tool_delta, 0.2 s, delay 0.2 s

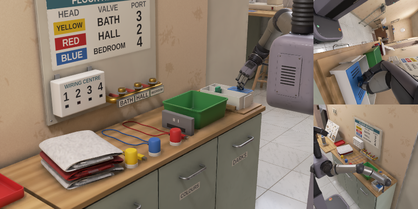R 364 545 1815, -35 92 16, -53 -5 -85, 2, tips 12 31 104, 16 46 106, 4 45 105, -9 34 55. Base. Camera 619, 0 32 95, 100 1 0

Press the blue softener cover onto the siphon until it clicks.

R500500500500500500501t500500500i500501500m500500500 B500500500
